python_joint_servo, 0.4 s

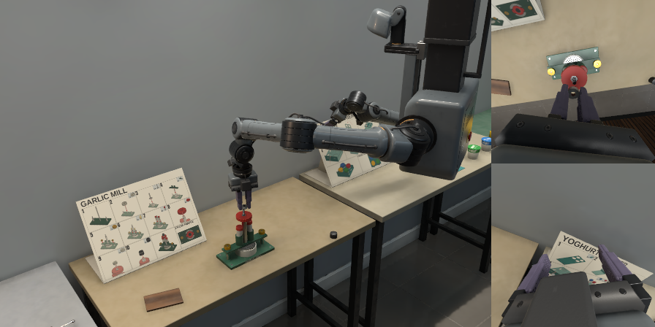R joints 20 49 -28 134 23 -100 2, 514 -337 1140, 71 -40 -58, -3 -84 54, 94. L joints 108 44 -121 83 -74 15 -97, 555 351 1038, 0 0 -100, -70 -72 0, 21. Torso joints 479. Base. Camera -252 1641 1919, 47 -77 -43, -86 -51 -4
right.servo_j([0.349, 0.849, -0.496, 2.332, 0.398, -1.744, 0.043])
right.gripper.move(0.094)
left.servo_j([1.891, 0.761, -2.107, 1.441, -1.291, 0.268, -1.685])
left.gripper.move(0.021)
torso.move(0.479)
base.move(0.000, 0.000, 0.000)

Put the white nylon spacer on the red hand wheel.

left.servo_j([1.863, 0.734, -2.103, 1.415, -1.267, 0.261, -1.677])
left.gripper.move(0.000)
